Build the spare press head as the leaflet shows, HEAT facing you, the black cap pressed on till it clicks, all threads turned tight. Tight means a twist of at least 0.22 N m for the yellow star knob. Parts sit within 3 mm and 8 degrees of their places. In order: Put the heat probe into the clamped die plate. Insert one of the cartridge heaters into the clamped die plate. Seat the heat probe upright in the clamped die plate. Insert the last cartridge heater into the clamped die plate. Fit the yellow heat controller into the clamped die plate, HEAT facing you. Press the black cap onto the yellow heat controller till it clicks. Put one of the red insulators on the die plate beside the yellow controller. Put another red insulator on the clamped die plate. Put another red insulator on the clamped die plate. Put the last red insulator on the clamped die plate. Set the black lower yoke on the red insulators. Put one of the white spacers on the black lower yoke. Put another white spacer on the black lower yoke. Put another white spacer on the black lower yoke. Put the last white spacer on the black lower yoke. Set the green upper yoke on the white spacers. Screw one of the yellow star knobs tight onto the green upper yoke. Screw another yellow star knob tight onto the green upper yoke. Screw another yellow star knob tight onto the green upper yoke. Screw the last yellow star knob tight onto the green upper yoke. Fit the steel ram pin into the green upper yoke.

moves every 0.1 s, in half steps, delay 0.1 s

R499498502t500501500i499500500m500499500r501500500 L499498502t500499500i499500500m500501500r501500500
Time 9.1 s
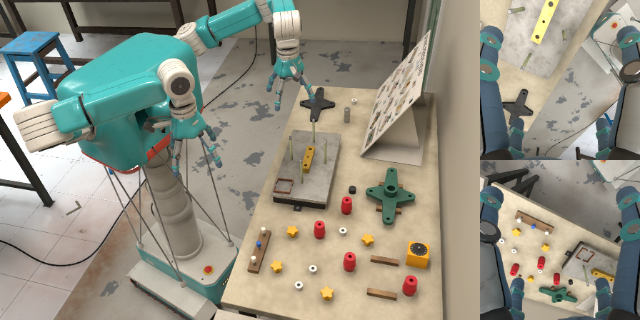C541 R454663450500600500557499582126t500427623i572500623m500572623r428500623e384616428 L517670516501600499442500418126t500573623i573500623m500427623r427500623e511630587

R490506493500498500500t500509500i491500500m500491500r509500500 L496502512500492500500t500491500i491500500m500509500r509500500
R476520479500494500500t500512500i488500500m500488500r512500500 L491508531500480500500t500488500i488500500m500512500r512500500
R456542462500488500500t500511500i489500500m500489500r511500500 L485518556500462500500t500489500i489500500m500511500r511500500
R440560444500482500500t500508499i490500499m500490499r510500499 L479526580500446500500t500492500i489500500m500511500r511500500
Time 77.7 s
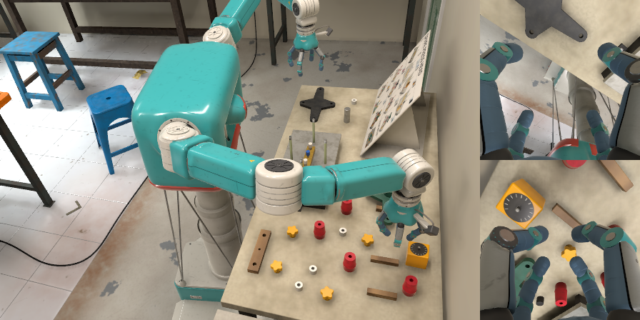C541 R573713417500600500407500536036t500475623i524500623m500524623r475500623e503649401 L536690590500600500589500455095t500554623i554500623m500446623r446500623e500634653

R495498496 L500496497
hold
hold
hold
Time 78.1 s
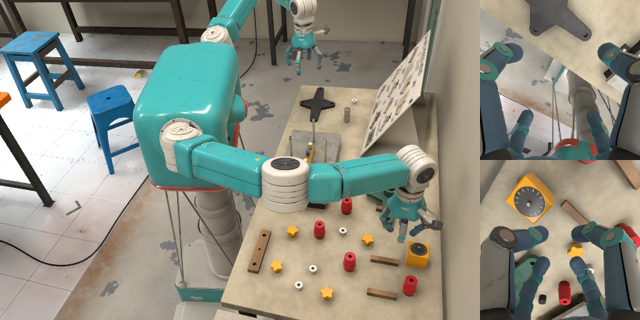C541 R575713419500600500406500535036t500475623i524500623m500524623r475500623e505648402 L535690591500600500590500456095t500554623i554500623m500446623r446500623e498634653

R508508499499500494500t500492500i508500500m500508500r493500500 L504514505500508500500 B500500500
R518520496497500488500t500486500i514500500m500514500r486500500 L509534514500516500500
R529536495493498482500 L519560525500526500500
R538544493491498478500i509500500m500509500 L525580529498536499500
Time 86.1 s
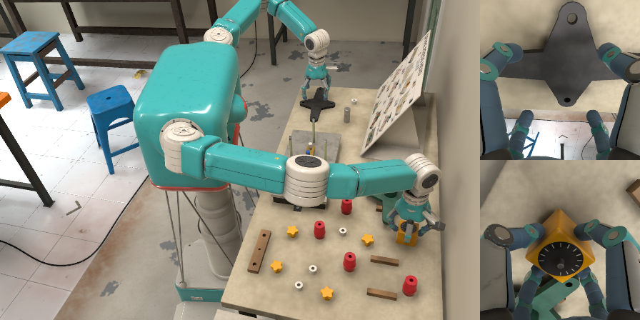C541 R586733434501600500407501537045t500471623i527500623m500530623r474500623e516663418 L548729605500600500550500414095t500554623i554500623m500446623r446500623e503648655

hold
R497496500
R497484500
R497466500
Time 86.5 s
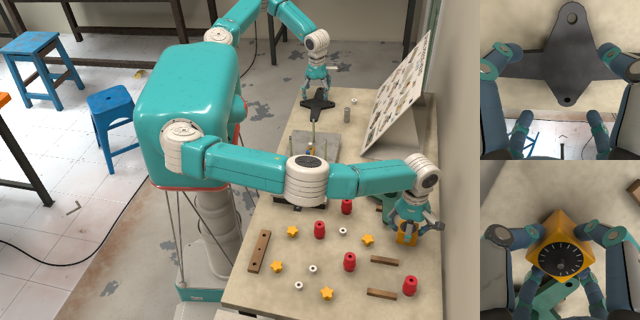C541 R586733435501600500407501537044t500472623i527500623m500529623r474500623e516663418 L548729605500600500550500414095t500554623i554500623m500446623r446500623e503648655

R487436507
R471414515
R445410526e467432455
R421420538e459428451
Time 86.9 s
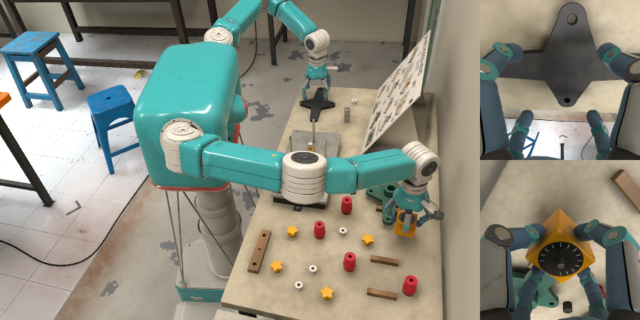C541 R583722436501600500407501537044t500472623i527500623m500529623r474500623e514656414 L548729605500600500550500414095t500554623i554500623m500446623r446500623e503648655

R402438546
R394454550502496501500
R394470550502480501500
R398480551500460500500
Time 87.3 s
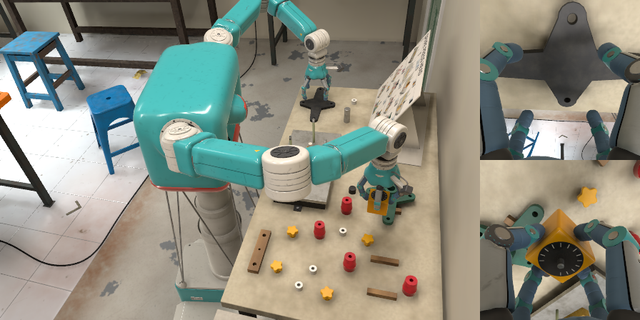C541 R564709445501600500407501536044t500472623i527500623m500529623r474500623e505642404 L548729605500600500550500414095t500554623i554500623m500446623r446500623e503648655

R400488552500444500500
R401490550500436500500
R402490549500434503500
R403490552500434503500
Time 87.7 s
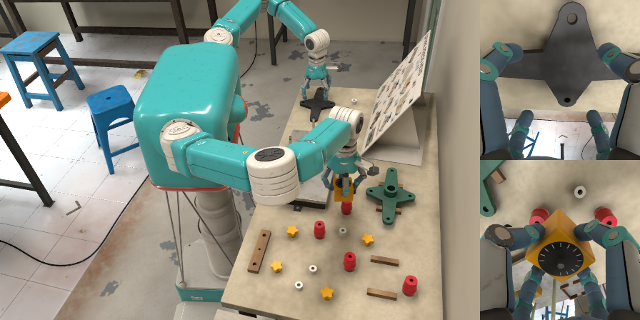C541 R543707456501600500400501500044t500472623i527500623m500529623r474500623e499639398 L548729605500600500550500414095t500554623i554500623m500446623r446500623e503648655

R404488553500434500500e499486504
R408488555500436500500e507482513
R411486561500436500500e517482523
R416488564502436501500
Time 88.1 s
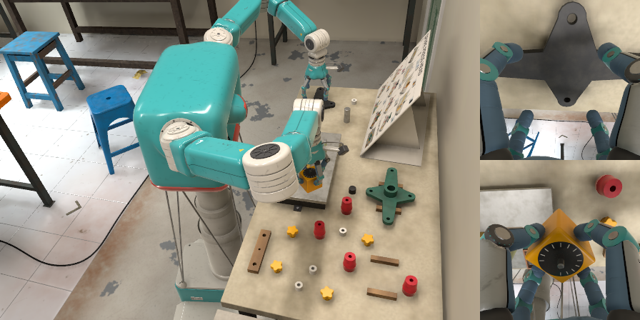C541 R523705467501600500412501453044t500472623i527500623m500529623r474500623e498636399 L548729605500600500550500414095t500554623i554500623m500446623r446500623e503648655

R433490565502442501500
R453500565502448501500
R470530553500448500500
R483558535500450500500
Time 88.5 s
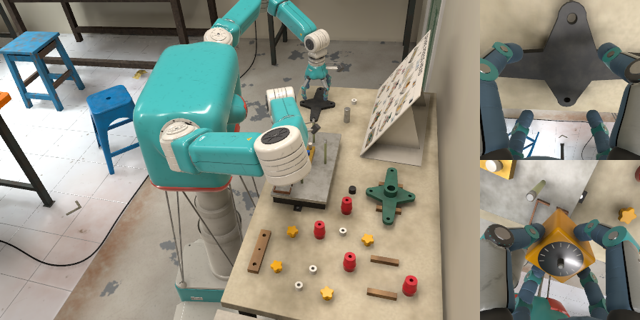C541 R508704481501600501440501420044t500472623i527500623m500529623r474500623e506634409 L548729605500600500550500414095t500554623i554500623m500446623r446500623e503648655

R492560517502458501500
R495544506502470501500e515530514
R496522502500484500500
R497506500
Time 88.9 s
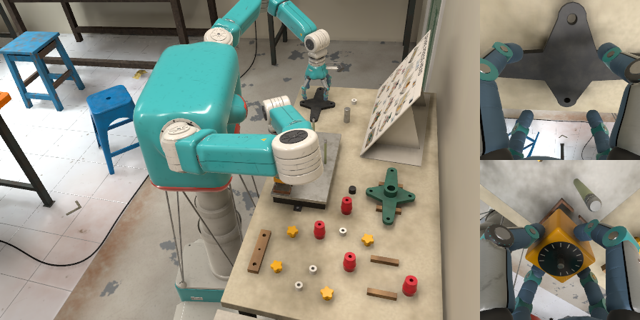C541 R506716486500600501468501405044t500472623i527500623m500529623r474500623e512642415 L548729605500600500550500414095t500554623i554500623m500446623r446500623e503648655

R500498500
hold
hold
hold
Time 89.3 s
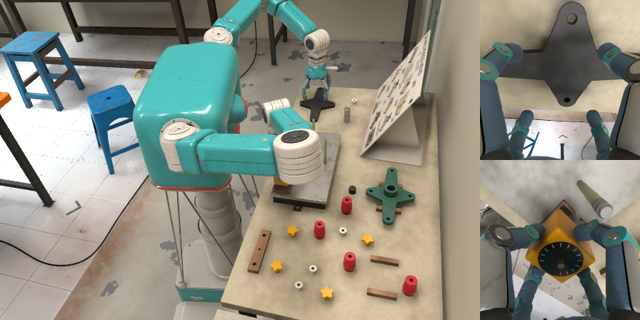C541 R506717486500600501470501405044t500472623i527500623m500529623r474500623e513643415 L548729605500600500550500414095t500554623i554500623m500446623r446500623e503648655

Re498482506
Re493450515
R497496500e489428527
Re486422535
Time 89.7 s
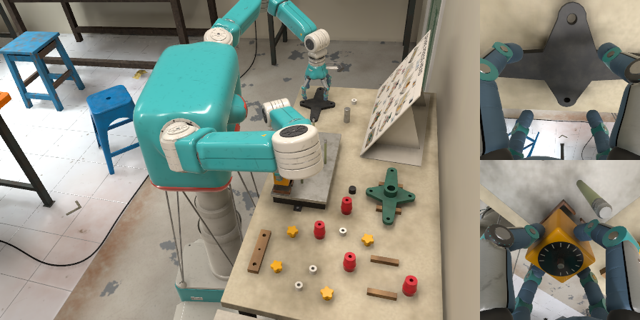C541 R506717486500600501470501405044t500472623i527500623m500529623r474500623e512638417 L548729605500600500550500414095t500554623i554500623m500446623r446500623e503648655

Re484424541
Re482426544
R497496500e478430549
Re476434555
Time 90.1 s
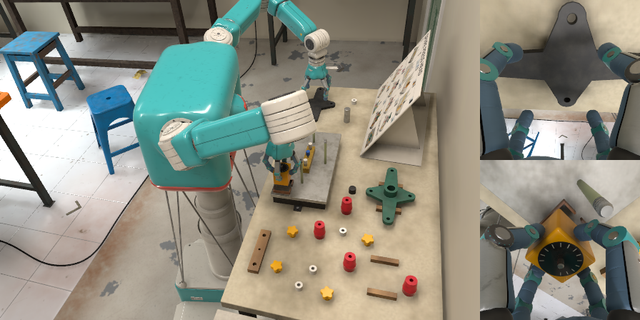C541 R506717485500600501469501405044t500472623i527500623m500529623r474500623e509622425 L548729605500600500550500414095t500554623i554500623m500446623r446500623e503648655

Re475438559
R499496502e473442562
R496498502502500501500e472448564
Re470454565
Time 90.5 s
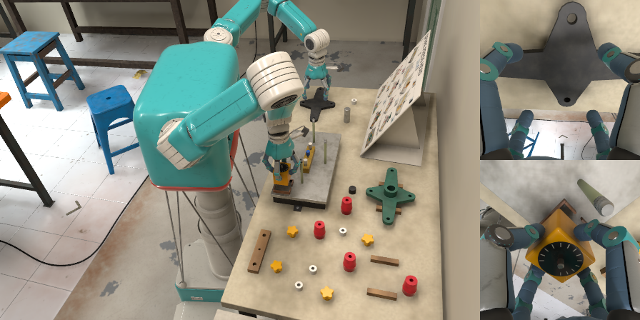C541 R506717486501600501469501405044t500472623i527500623m500529623r474500623e504608437 L548729605500600500550500414095t500554623i554500623m500446623r446500623e503648655

Re470460565
Re470468563
Re474474558
Re476480552
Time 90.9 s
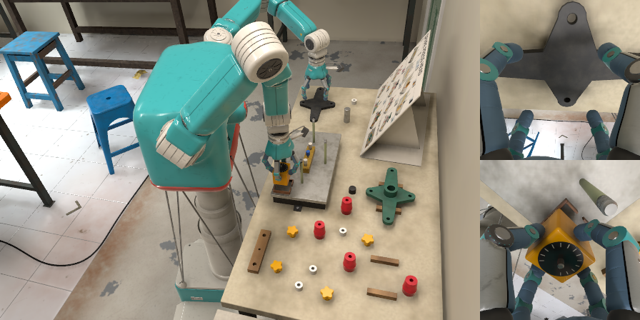C541 R506717486501600502469502405044t500472623i527500623m500529623r474500623e497599451 L548729605500600500550500414095t500554623i554500623m500446623r446500623e503648655

R497496500e478484546
R496498499501500496500e476486547
R494502495504500491500e470486560
R492504491507500485500e462488577
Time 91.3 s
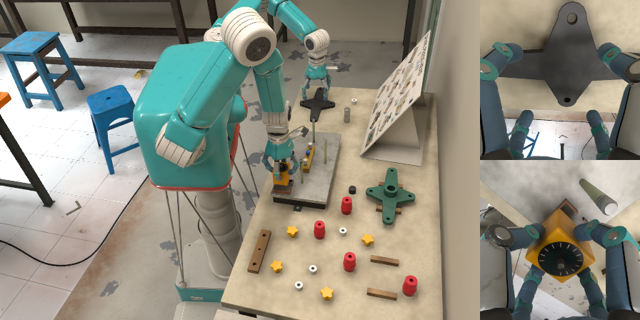C541 R506717486502600502469502405044t500472623i527500623m500529623r474500623e492596462 L548729605500600500550500414095t500554623i554500623m500446623r446500623e503648655

R492504491508502483500e457496586
R492504494508502486500e467504576
R498506496e486510547
R498508499e500512523
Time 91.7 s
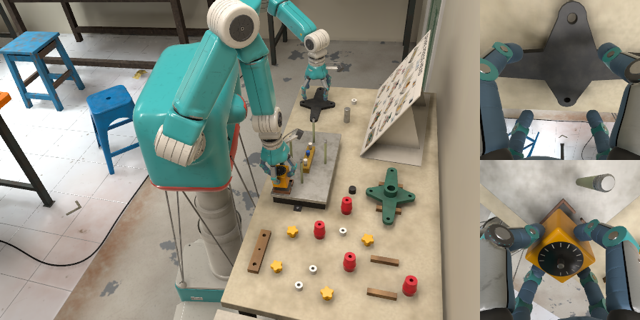C541 R505719484513599507469511405044t500472623i527500623m500529623r474500623e484594478 L548729605500600500550500414095t500554623i554500623m500446623r446500623e503648655

R498506499e506510509 L500498500
R497502500e505506504
R496500499m499479492r519500492e502504504
R494502498e502504504
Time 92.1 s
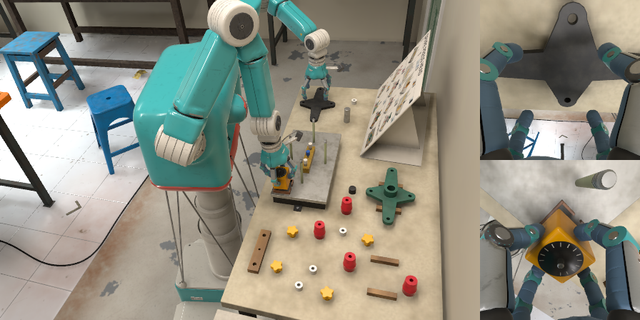C541 R505720484514599508469512405044t500472623i527500623m500529623r474500623e485596481 L548729605500600500550500414095t500554623i554500623m500446623r446500623e503648655

R494506498e505508506
R494510498e511512508
R496512499496500505500
R498496499500500500500i480500491m499481493r518500493
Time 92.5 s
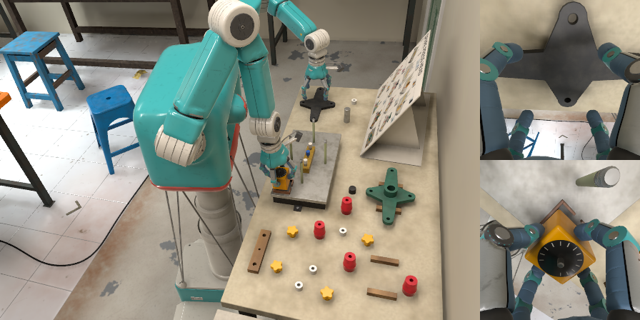C541 R505721484514599508470512405044t500471623i527500623m500529622r475500622e485596481 L548729605500600500550500414095t500554623i554500623m500446623r446500623e503648655

hold
hold
hold
hold
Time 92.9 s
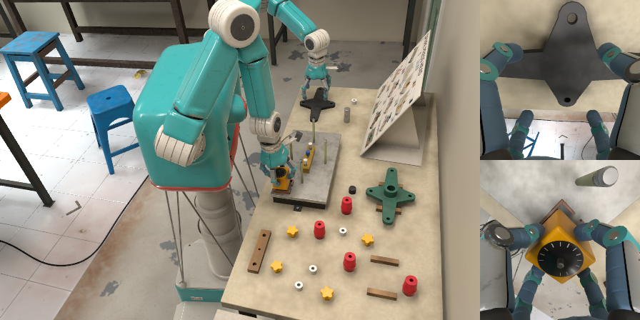C541 R505720484514599507470511405044t500471623i527500623m500529622r474500622e485596480 L548729605500600500550500414095t500554623i554500623m500446623r446500623e503648655

hold
R499490502
R500484500500500500500
R502484501497500508500
